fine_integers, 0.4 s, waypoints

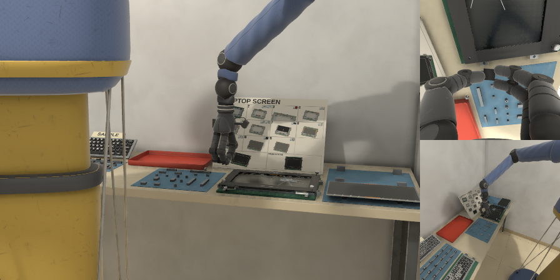R 592 -532 49, 0 1 -100, -82 57 1, 16, tips 0 -21 160, 15 17 161, -15 18 160. Base. Camera -1107 -268 442, 98 -12 -18, -12 -99 0
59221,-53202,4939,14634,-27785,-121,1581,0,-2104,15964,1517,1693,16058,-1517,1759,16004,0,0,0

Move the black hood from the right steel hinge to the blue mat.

63076,-50347,2601,17214,-26276,-100,154,0,-1459,15601,1517,1125,15828,-1517,1354,15840,-5,60,6
